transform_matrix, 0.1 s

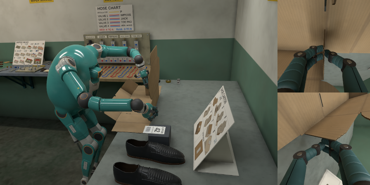R 635 -268 62, 27 74 -61, 21 57 79, 0, tips 0 -5 144, 12 2 146, -12 2 146. L 516 171 82, 32 -2 -95, 0 100 -2, 0, tips 0 8 144, 12 -6 146, -12 -6 145. Base. Camera 867 -1546 735, -23 90 -37, 97 23 -6
right matrix: -0.939 0.208 0.275 0.635 0.344 0.572 0.744 -0.268 -0.002 0.793 -0.609 0.062; gripper: 0.000; thumb: 0.000 -0.005 0.144; index: 0.012 0.002 0.146; middle: -0.012 0.002 0.146
left matrix: -0.948 -0.001 0.317 0.516 -0.007 1.000 -0.017 0.171 -0.317 -0.018 -0.948 0.082; gripper: 0.000; thumb: 0.000 0.008 0.144; index: 0.012 -0.006 0.146; middle: -0.012 -0.006 0.145
base: 0.000 0.000 0.000

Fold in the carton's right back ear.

right matrix: -0.939 0.209 0.274 0.633 0.344 0.572 0.744 -0.267 -0.002 0.793 -0.609 0.061; thumb: 0.000 0.014 0.133; index: 0.012 -0.013 0.137; middle: -0.012 -0.013 0.137
left matrix: -0.954 0.001 0.301 0.514 -0.004 1.000 -0.015 0.171 -0.301 -0.015 -0.954 0.071; thumb: 0.000 -0.012 0.133; index: 0.012 0.012 0.137; middle: -0.012 0.009 0.138
